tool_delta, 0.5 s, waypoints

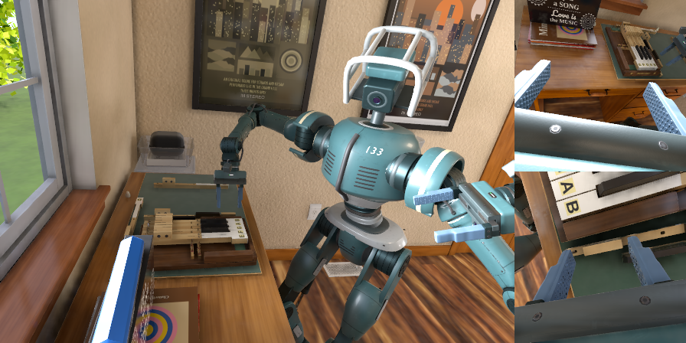R -38 543 968, 8 93 -36, -98 1 -18, 63. L 370 273 519, -90 41 15, 12 -9 99, 110. Base. Camera 631, 4 39 92, 99 -11 0

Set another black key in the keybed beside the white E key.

R482501536500499499500 L500500500 B500500500
